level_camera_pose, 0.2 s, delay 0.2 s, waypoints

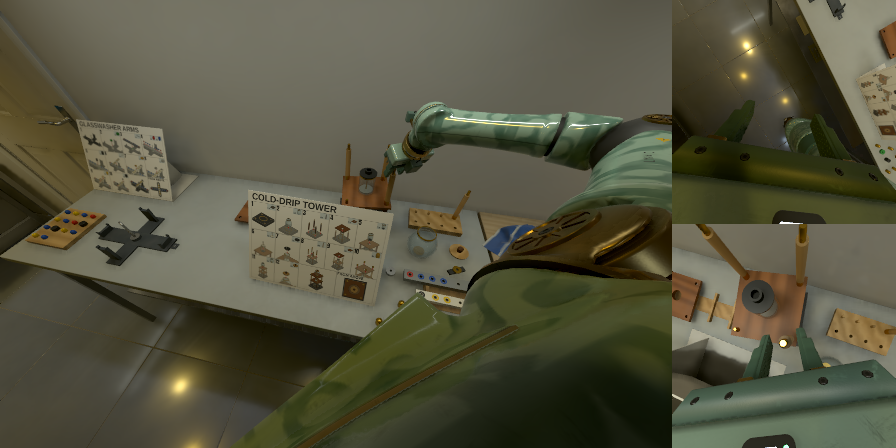R 173 402 560, -16 88 45, 95 1 32, 34. L -497 191 -68, -22 93 30, 81 0 58, 78. Base. Head -36 49. Camera 692, 0 75 66, 100 0 0
R543600390484588545595501532034 L376548233478593530581500558078 B500500500 E500500

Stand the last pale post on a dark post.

R546591390485588545595500531034 L376548233478593530581501559078 E502500
